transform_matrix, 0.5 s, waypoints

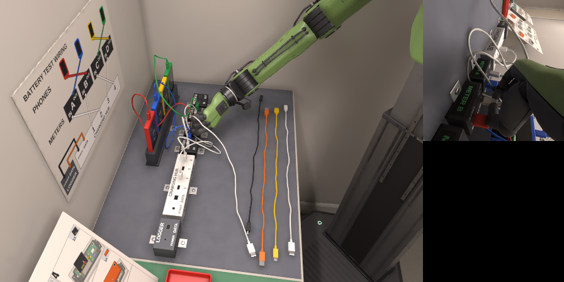R 397 -472 53, 67 -54 -50, 66 75 8, 2, tips 17 35 106, 18 58 109, 6 45 63, -10 43 56. Base. Camera 778 227 824, -38 -57 -73, -83 55 0
matrix: -0.335 0.660 0.673 0.397 0.383 0.748 -0.542 -0.472 -0.861 0.076 -0.503 0.053; gripper: 0.002; thumb: 0.017 0.035 0.106; index: 0.018 0.058 0.109; middle: 0.006 0.045 0.063; ring: -0.010 0.043 0.056
base: 0.000 0.000 0.000

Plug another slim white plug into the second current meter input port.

matrix: -0.331 0.661 0.673 0.400 0.383 0.747 -0.544 -0.472 -0.862 0.077 -0.500 0.053; gripper: 0.000; thumb: 0.018 0.040 0.104; index: 0.019 0.051 0.106; middle: 0.006 0.044 0.064; ring: -0.010 0.043 0.057
